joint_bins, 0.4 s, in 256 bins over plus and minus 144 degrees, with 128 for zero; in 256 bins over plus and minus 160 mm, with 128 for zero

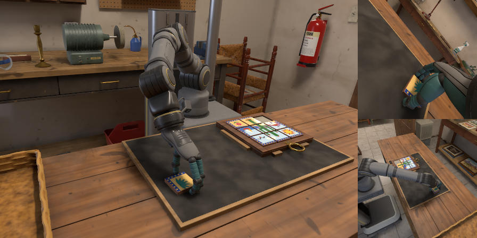R joints 61 46 32 65 6 47 -51, 539 -320 24, 0 0 -100, 100 9 0, 60, tips 12 3 104, 17 76 105, 4 76 105. Torso joints 423. Base. Camera 927 -573 372, -79 46 -41, 49 87 5

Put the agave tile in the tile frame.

128 128 128 128 128 128 128 155 128 133 128 128 123 128 128 124 128 128 128 128 128
